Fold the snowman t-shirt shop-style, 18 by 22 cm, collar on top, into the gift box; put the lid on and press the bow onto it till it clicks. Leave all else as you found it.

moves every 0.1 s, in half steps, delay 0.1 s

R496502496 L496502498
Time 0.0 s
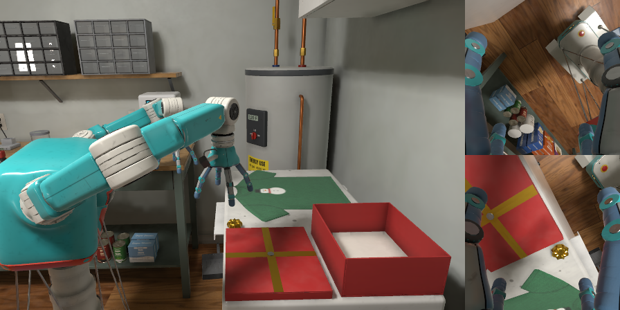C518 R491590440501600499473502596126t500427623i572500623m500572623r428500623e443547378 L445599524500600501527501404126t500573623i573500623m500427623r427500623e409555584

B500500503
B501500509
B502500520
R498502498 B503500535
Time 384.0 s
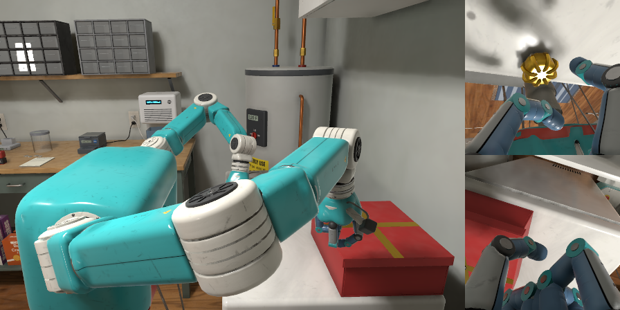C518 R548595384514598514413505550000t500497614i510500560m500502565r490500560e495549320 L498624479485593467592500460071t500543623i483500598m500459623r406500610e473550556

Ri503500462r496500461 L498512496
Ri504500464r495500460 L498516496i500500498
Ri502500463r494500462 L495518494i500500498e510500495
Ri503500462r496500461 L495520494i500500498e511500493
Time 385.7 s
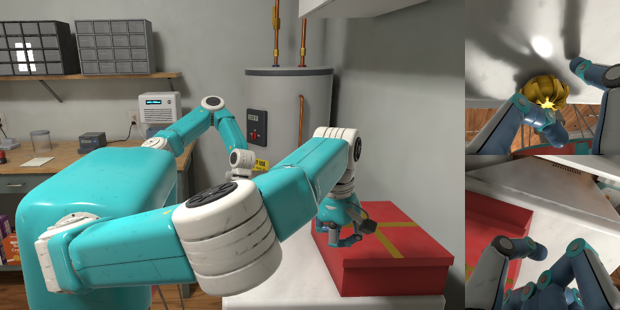C518 R548595383514598514413505550000t500497614i510500560m500502565r490500560e495549320 L498636477485593467592501460069t500542623i482500583m500459623r406500610e479553554

Ri502500463r497500461 Lt500496502i500500497m500503501
Ri503500462r496500460 Lt500495502m500503501
Ri504500464r494500462 Lt500495502i501500498m500503501
Ri502500463r497500461 Lt500495502i501500498m500503501
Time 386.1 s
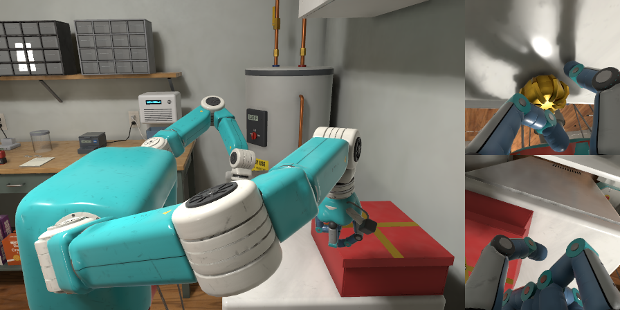C518 R548595383514598514413505550000t500497614i510500560m500502565r490500560e495549320 L498636477485593467592501460059t500535626i482500581m500463625r406500610e479553554

Ri503500462r496500460 Lt500494501m500503501
Ri504500464r496500461 Lt500492500m500503501
Ri502500463r495500460 Lt500491500m500503501
Ri503500462r494500462 Lt500491499m500503501
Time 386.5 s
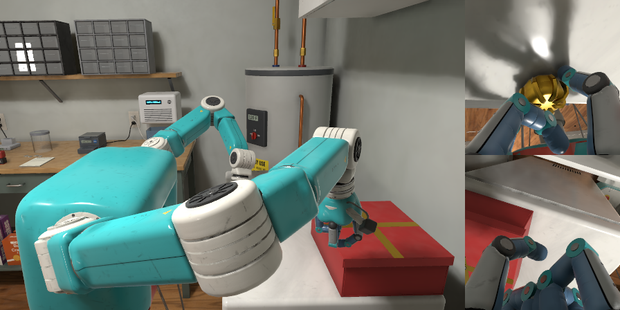C518 R548595383514598514413505550000t500497614i510500560m500502565r490500560e495549320 L498635477485593467592500460047t500527627i483500579m500466626r406500610e478553554

Ri504500464r496500461 Lt500490499m500503501
Ri502500463r496500460 Lt500489497m500503501
Ri503500462r494500462 Lt500489497m500503501
Ri504500464r497500461 Lt500488496
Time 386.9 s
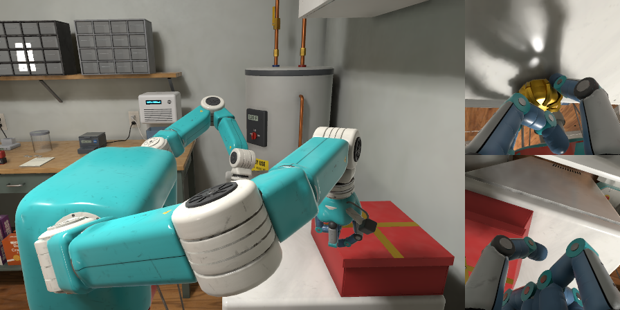C518 R548595383514598514413505550000t500497614i510500560m500502565r490500560e495549320 L498635477485593467592501460037t500517626i483500579m500467627r406500610e478553554

Ri502500463r496500460 Lt500487495m500505501
Ri503500462r494500462 Lt500487494m500506500
Ri504500464r497500461 Lt500486492
Ri502500463r496500460 Lt500486492
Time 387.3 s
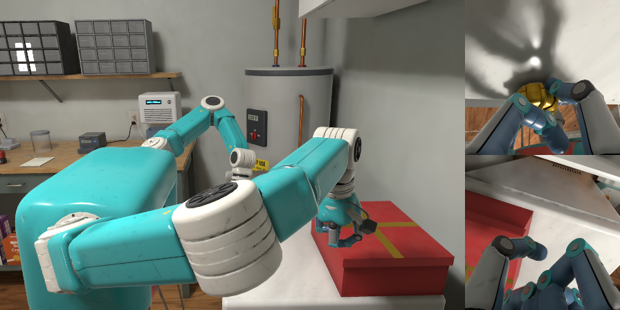C518 R548595383514598514413505550000t500497614i510500560m500502565r490500560e495549320 L498635477485593467592501460035t500512624i483500579m500463629r406500610e478553554

Ri503500462r496500461
Ri504500464r495500460 Lt500490495
Ri502500463r494500462 Lt500492497m500510499
Ri503500462r496500461
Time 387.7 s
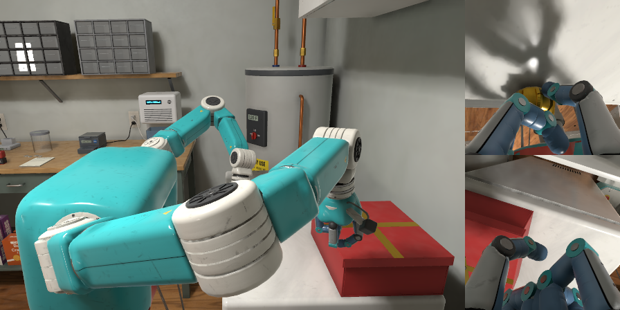C518 R548595383514598514413505550000t500497614i510500560m500502565r490500560e495549320 L498635477485593467592501460036t500509622i483500579m500460629r406500610e479553554

Ri504500464r496500460
Ri502500463r494500462
Ri503500462r497500461
Ri504500464r496500460 L496498500
Ri502500463r494500462 L498494500
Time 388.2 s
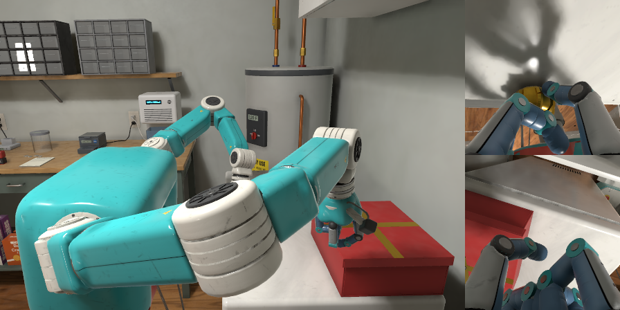C518 R548595383514598514413505550000t500497614i510500560m500502565r490500560e495549320 L498635477485593467592501460036t500508623i483500579m500459629r406500610e478553554

Ri503500462r497500461 L502492500
Ri504500464r496500460 L508490501
Ri502500463r496500461 L510486501
Ri503500462r495500460 L514486500
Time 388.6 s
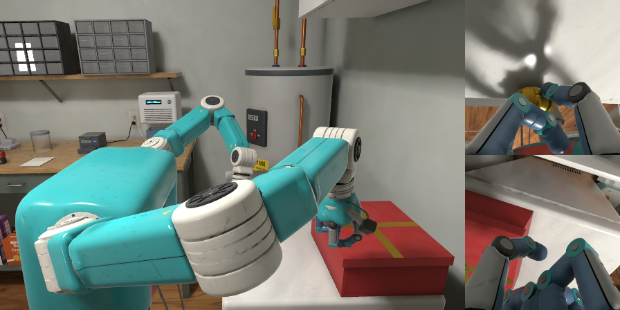C518 R548595384514598514413505550000t500497614i510500560m500502565r490500560e495549320 L499633477485593467592501460036t500507622i483500579m500458629r406500610e478552554

Ri504500464r494500462 L520486500
Ri502500463r496500461 L520486500
Ri503500462r496500460 L516488500
Ri504500464r494500462 L508492499
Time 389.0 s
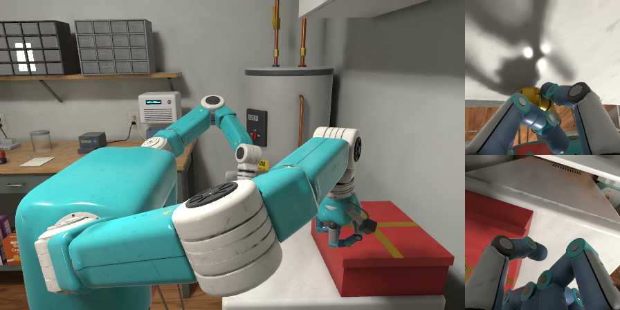C518 R548595383514598514413505550000t500497614i510500560m500503565r490500560e495549320 L504631477485593467592501460036t500507622i483500579m500458629r406500610e479552553

Ri502500463r497500461
Ri503500462r496500460
Ri504500464r494500462
Ri502500463r497500461
Ri503500462r496500460 L506488501498496500500
Ri504500464r496500461 L516470502498490500500
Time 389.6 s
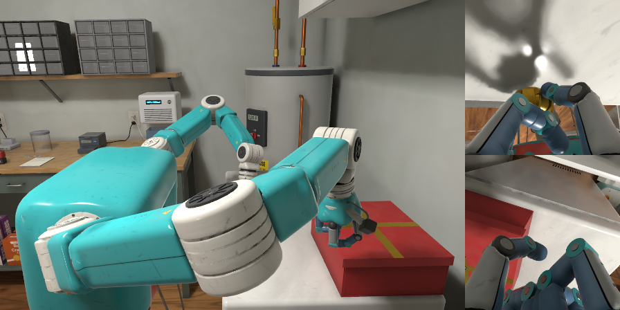C518 R548595383514598514413505550000t500497614i510500560m500503565r490500560e495549320 L504631477485593467592501461036t500507622i483500579m500458629r406500610e479552553

Ri502500463r495500460 L526452501498480502500
Ri503500462r494500462 L538438502498472504500e488476497
Ri504500464r496500461 L544436501497468506500
Ri502500463r496500460 L542442501497468506500
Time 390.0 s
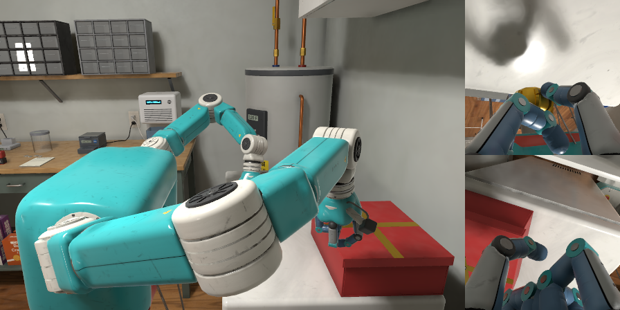C518 R548595383514598514413505550000t500497614i510500560m500502565r490500560e495549320 L512620478489593464597502476036t500507622i483500579m500458629r406500610e476548553

Ri503500462r494500462 L542452499498466504500
Ri504500464r497500461 L542456495498466504500
Ri502500463r496500460 L539460492496468504500
Ri503500462r494500462 L539464490496468504500
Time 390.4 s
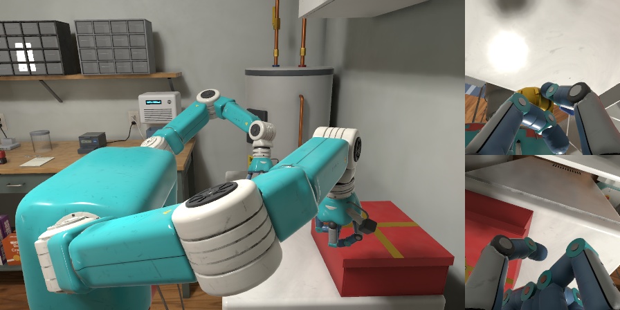C518 R548595383514598514413505550000t500497614i510500560m500502565r490500560e495549320 L521610477495592460600506501036t500507622i483500579m500458629r406500610e477545551

Ri504500464r497500461 L539466488498466504500
Ri502500463r496500460 L539470486499466506500
Ri503500462r496500461 L536474484497468506500
Ri504500464r495500460 L536478484496468504500
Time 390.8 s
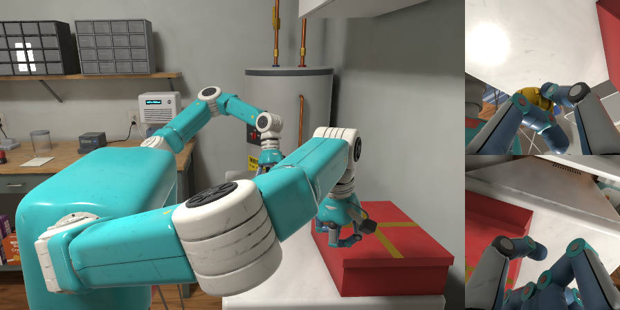C518 R548595383514598514413505550000t500497614i510500560m500503565r490500560e495549320 L530604474501591458596510526036t500507622i483500579m500458629r406500610e480543547

Ri502500463r494500462 L536482484496466504500
Ri503500462r496500461 L536486482498466504500e513482474
Ri504500464r496500460 L536488480498468504500e515482470
Ri502500463r494500462 L536488480496468504500e517486472
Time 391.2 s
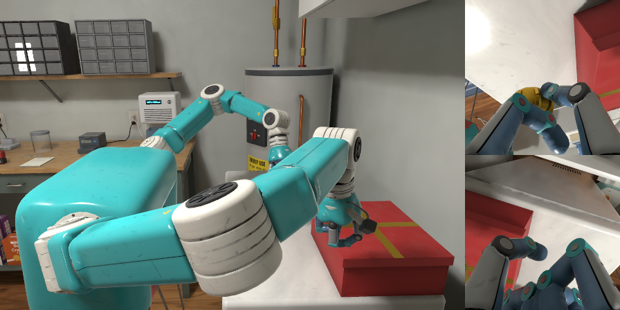C518 R548595384514598514413505550000t500497614i510500560m500502565r490500560e495549320 L539601470509590458586514549036t500507622i483500579m500458629r406500610e483539542

Ri503500462r497500461 L534490478496466504500
Ri504500464r496500460 L534490476496466504500
Ri502500463r494500462 L533492474498468504500
Ri503500462r497500461 L533492472498468504500
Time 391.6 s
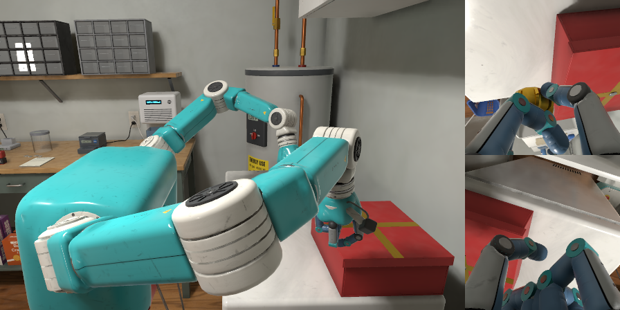C518 R548595383514598514413505550000t500497614i510500560m500502565r490500560e495549320 L547599466516590459571519568036t500507622i483500579m500458629r406500610e487537535

Ri504500464r496500460 L535492470496466504500
Ri502500463r496500461 L535492470496466504500
Ri503500462r495500460 L535492468496468504500
Ri504500464r494500462 L535494468498468504500
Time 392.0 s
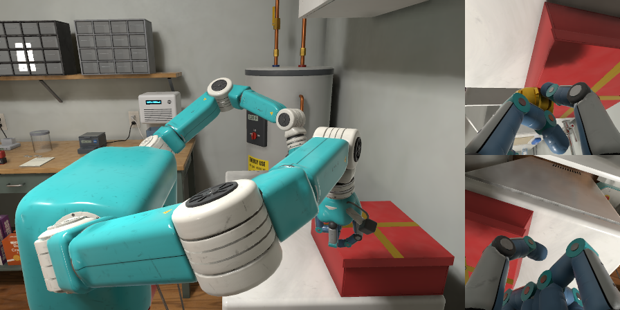C518 R548595384514598514413505550000t500497614i510500560m500503565r490500560e495549320 L555598459522590462551522583036t500507622i483500579m500458629r406500610e491534526

Ri502500463r496500461 L535496468499466506500
Ri503500462r496500460 L537494468497466506500
Ri504500464r494500462 L539496470496468504500
Ri502500463r497500461 L539498468496468504500
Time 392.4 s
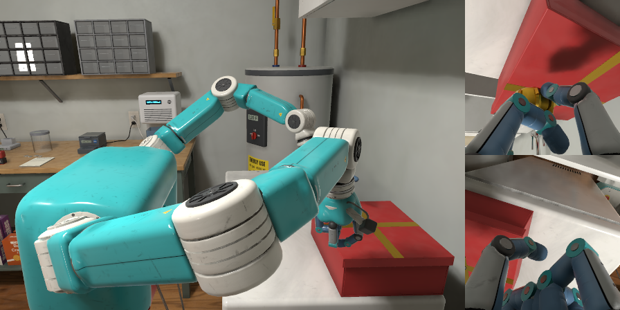C518 R548595383514598514413505550000t500497614i510500560m500503565r490500560e495549320 L564598452527590467528525593036t500507622i483500579m500458629r406500610e495533514

Ri503500462r496500460 L539500466498466504500
Ri504500464r494500462 L541504465498466504500
Ri502500463r497500461 L543506465496468504500
Ri503500462r496500460 L545512465496468504500
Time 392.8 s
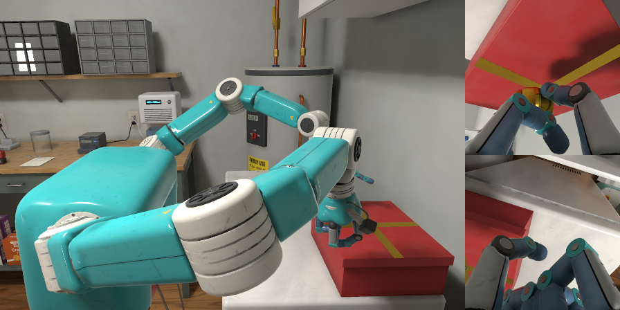C518 R548595383514598514413505550000t500497614i510500560m500502565r490500560e495549320 L573599445532591473503527596036t500507622i483500579m500458629r406500610e500536501

Ri504500464r496500461 L545514465498470504500
Ri502500463r495500460 L541516467498474504500
Ri503500462r494500462 L533518472498482502500
Ri502500462r496500461 L526520479498490500500
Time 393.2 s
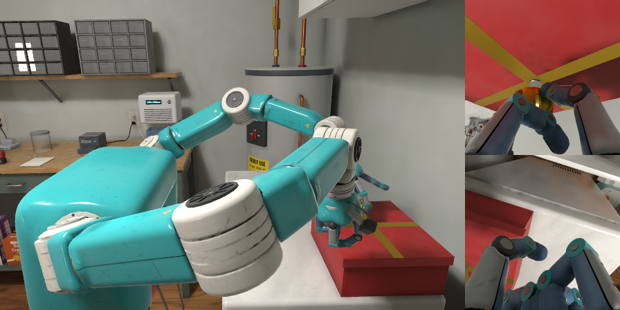C518 R548595383514598514413505550000t500497614i510500560m500503565r490500560e495549320 L583603438533592478482529594036t500507622i483500579m500458629r406500610e505544488

Ri502500463r496500460 L517516486
Ri503500462r494500462 L505506493500498500500
Ri502500462r497500461
Ri502500463r496500460
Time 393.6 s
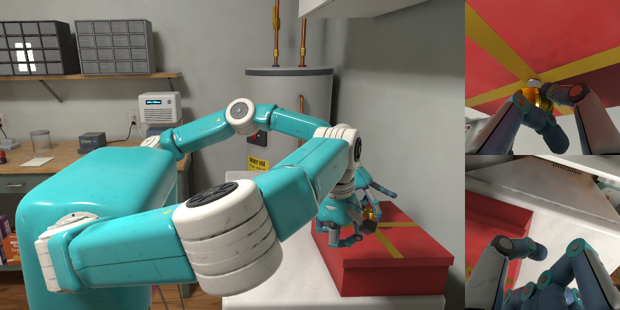C518 R548595383514598514413505550000t500497614i510500560m500503565r490500560e495549320 L586606435534592479479529593036t500507622i483500579m500458629r406500610e506548484

Ri503500462r494500462
Ri502500462r497500461
Ri502500463r496500460
Ri503500462r496500461 L500500502502500500500
Ri502500462r495500460 L500504502504500502500
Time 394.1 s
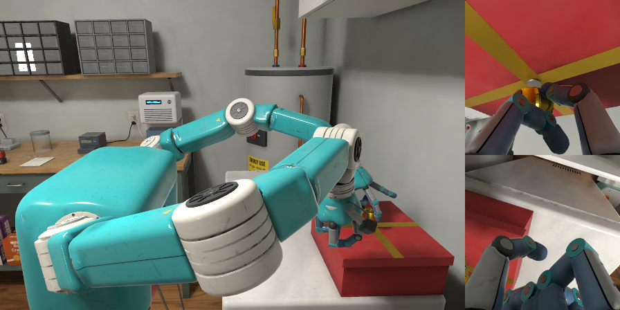C518 R548595383514598514413505550000t500497614i510500560m500503565r490500560e495549320 L586606436534592479479529593036t500507622i483500579m500458629r406500610e506548484

Ri502500463r494500462 L500506502506500503500
Ri503500462r496500461 L500506502
Ri502500462r496500460 L498508500504500502500
Ri502500463r494500462 L498508500
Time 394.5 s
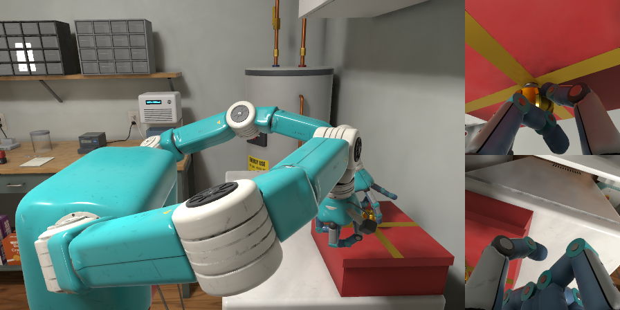C518 R548595383514598514413505550000t500497614i510500560m500503565r490500560e495549320 L586608436532593483478525594036t500507622i483500579m500458629r406500610e507550482

Ri503500462r497500461 L498504500
Ri502500462r496500460 L498502500
Ri502500463r494500462 L498502500
Ri503500462r497500461 L500502500
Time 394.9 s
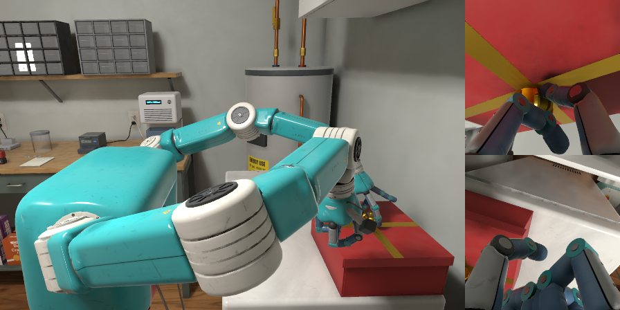C518 R548595384514598514413505550000t500497614i510500560m500503565r490500560e495549320 L586609436532593483478524595036t500506622i483500579m500457629r406500610e507551482

Ri502500462r496500460 L500502500
Ri502500463r496500461
Ri503500462r495500460
Ri502500462r494500462
Ri502500463r496500461
